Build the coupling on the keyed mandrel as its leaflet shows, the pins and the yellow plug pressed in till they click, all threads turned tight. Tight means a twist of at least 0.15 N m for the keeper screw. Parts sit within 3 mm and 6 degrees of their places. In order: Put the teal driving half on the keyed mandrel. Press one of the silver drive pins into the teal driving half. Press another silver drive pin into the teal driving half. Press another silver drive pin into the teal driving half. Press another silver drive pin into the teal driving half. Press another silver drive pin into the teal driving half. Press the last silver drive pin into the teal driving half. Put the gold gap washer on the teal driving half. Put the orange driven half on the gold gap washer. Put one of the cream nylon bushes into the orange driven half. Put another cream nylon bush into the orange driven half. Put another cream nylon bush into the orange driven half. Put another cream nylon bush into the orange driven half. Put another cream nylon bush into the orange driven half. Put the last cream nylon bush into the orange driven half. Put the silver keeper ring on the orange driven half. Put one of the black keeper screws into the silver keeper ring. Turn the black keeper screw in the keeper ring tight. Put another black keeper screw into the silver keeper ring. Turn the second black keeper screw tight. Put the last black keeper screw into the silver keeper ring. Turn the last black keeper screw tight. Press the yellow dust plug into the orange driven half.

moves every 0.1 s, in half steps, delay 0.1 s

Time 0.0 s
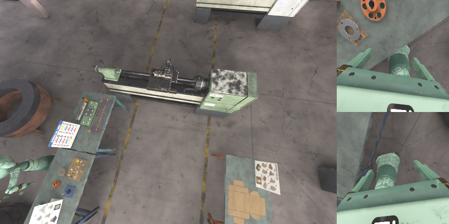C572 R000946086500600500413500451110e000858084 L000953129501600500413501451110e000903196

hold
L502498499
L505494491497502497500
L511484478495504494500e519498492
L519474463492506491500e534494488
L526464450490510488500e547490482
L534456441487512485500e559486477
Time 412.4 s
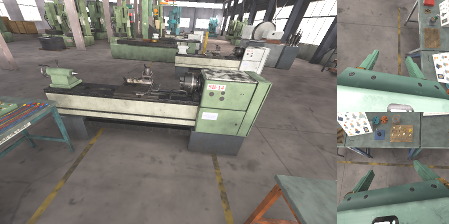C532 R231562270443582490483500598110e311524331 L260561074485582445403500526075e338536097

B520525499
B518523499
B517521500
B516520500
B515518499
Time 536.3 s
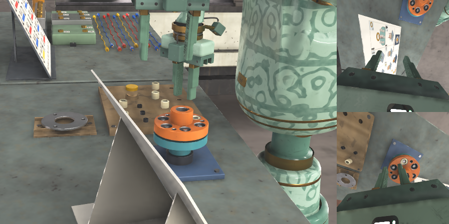C522 R511599530499600499579500438027e491539597 L502558455497600509598501521060e570523431

R433532575502460499500
R435540575500460500500
R435542575500460500500e491512578
R435542575500460500500
R433542575500460500500
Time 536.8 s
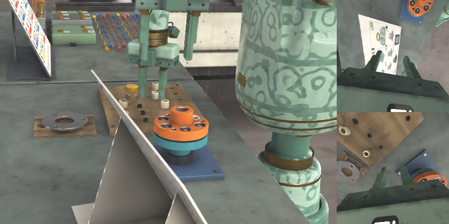C522 R493609551500600500596500472034e486539619 L502558455497600509598501521060e570523431

R437542572500462500500
R440540569500464500500
R454534554500470500500
R468526537501480502500
R484514517501490502500
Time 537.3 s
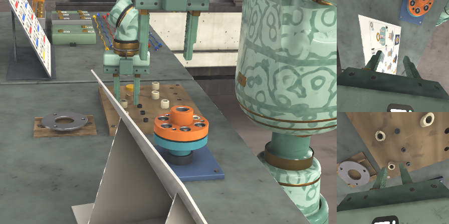C522 R477620569500600499600500505034e486541636 L502558455497600509598501521060e570523431

R495504506
hold
hold
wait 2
B500504500
B500510500
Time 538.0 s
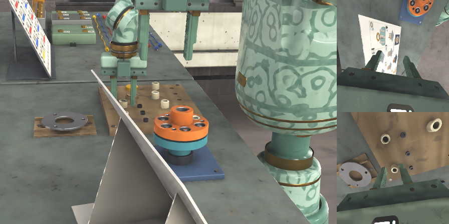C522 R476620569500600500600500507034e486541637 L502558455497600509598501521060e570523431

B500512500
B500508500
R501500502
hold
hold
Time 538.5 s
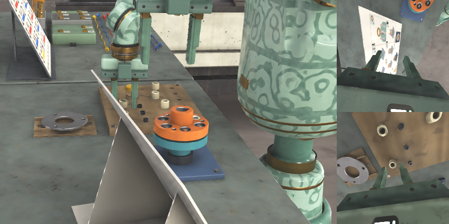C522 R477620565500600500600500507034e487541632 L503558451497600509598501521060e571523427

hold
hold
hold
hold
hold
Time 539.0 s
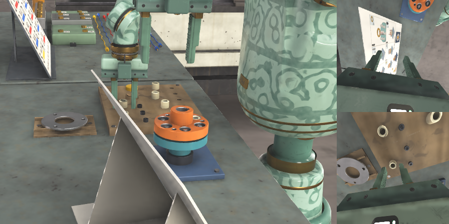C522 R477620565500600500600500507034e487541633 L503558451497600509598501521060e571523427

hold
R502510499
R503522501
R501522502
R498514501
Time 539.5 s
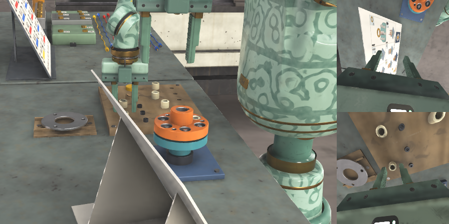C522 R477624566500600500600500506034e487543632 L503558451497600509598501521060e571523427

R500506500
hold
hold
R501500502500500500466
hold
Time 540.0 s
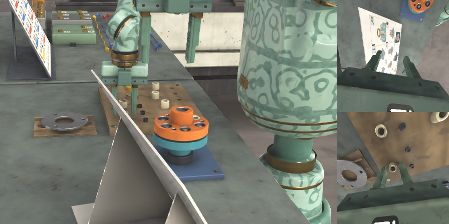C522 R477625566500600500600500507034e487544632 L503558451497600509598501521060e571523427

hold
hold
R502496499
R503486497
R508472491
R519458475
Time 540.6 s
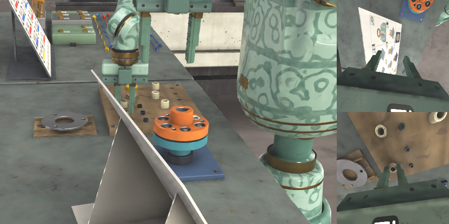C522 R477623565500600500600500506021e487543632 L503558451497600509598501521060e571523427

R533446458
R549444441
R558444430
R562446424
R562446424
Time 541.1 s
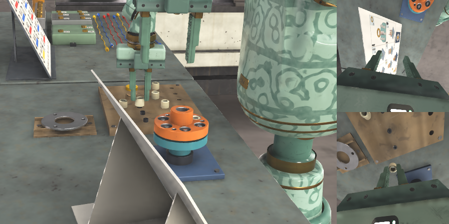C522 R489609551500600500600500507021e486537622 L503558451497600509598501521060e571523427

R562446424
R560448425
R560460429
R553476435
R539504452
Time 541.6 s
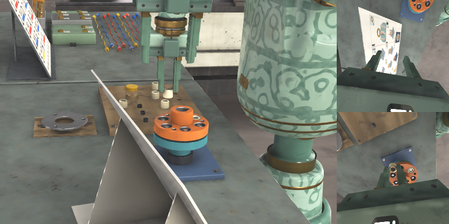C522 R505597531500600500600500507021e488531602 L503558451497600509598501521060e571523427

R525526471
R511532488
R503528497
R500516500
hold
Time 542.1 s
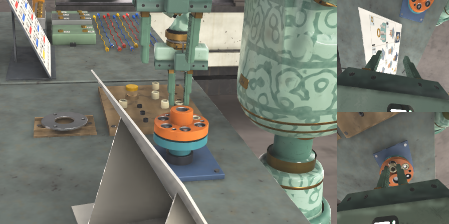C522 R509603525500600500600500507021e491535593 L503558451497600509598501521060e571523427

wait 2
R501502502
R501506502
R501510502
R498510501
R500510500
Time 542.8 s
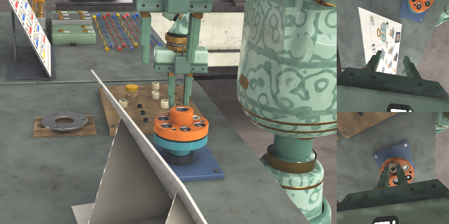C522 R509604525500600500600500507021e491535594 L503558451497600509598501521060e571523427

R502510499
R501512502
R503512501
R502510499
hold
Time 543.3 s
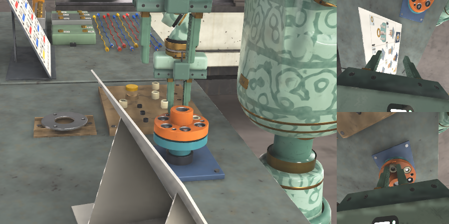C522 R509607525500600499600500507021e491537594 L503558451497600509598501521060e571523427

R503502501
hold
hold
R503498501500500500510
R503498501500500500506
hold
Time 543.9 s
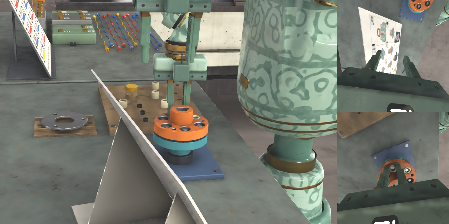C522 R509608525500600500600500507021e491538593 L503558451497600509598501521060e571523427

R500500500
R498496501
R499478503500502500500
R499460511500508500500e495484510
R499456530500524500500
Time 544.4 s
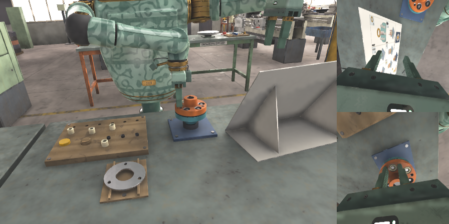C525 R508581435500600500502500600027e439511422 L581532423491600498487501599060e611497489

R448466499500542500500
R422490499500562500500
R404514497501576502507
R398530498503582501500
R399536500503584501500
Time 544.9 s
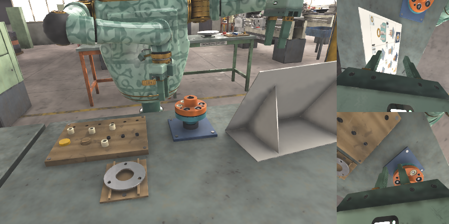C525 R492575435500600500545500589034e422511419 L581532423491600498487501599060e611497489

R397538500501584502500
R396540498501584502500
R397538500501584502500e394548536
R399538500501582502500
R402538498501580502500
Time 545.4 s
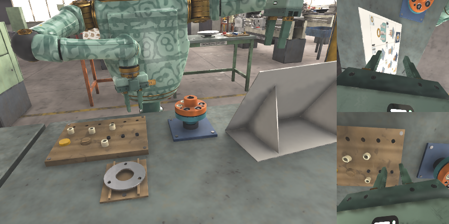C525 R465585434500600500595499531034e393523424 L581532423491600498487501599060e611497489

R411536499501572502500
R434528501498554501500
R457520500498534501500
R480510499501516502500
hold
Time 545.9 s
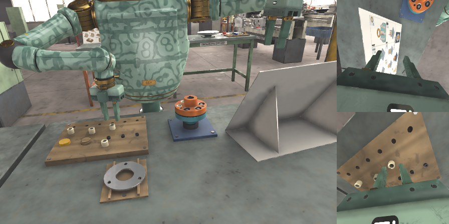C525 R444594434501600500597499475034e373530437 L581532423491600498487501599060e611497489

R500500500
hold
R500502500
R501514502498500501500
R501524502
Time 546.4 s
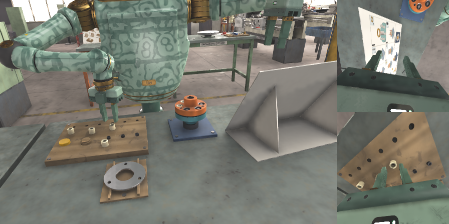C525 R444594434500600500596500473034e372530437 L581532423491600498487501599060e611497489

R500524500
R500518500
hold
hold
R501498502500500500466
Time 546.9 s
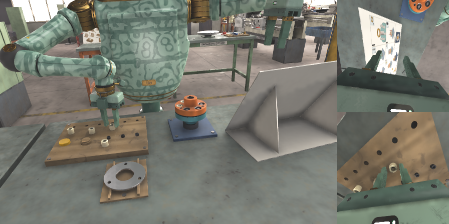C525 R444600434499600500596501473034e373533438 L581532423491600498487501599060e611497489

R500500500
R500500500
hold
hold
R503492501
R504482500
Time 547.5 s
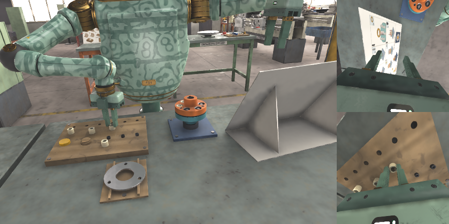C525 R444599434499600500596501473021e373533438 L581532423491600498487501599060e611497489

R521468498
R542456496
R564452494500500500500
R583456493
R594460493
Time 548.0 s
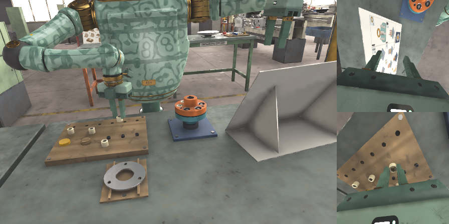C525 R455589433500600500596500473021e381530432 L581532423491600498487501599060e611497489

R596460492
R597458489499500498500
R595458490
R596460492
R596460492
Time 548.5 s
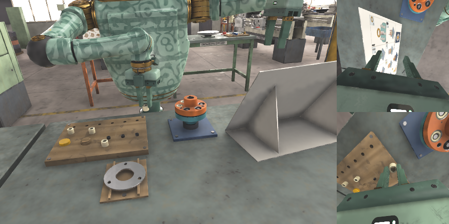C525 R481579430499600500596501473021e407526423 L581532423491600498487501599060e611497489

R596462492
R596462492
R591472492
R585488492
R566508493
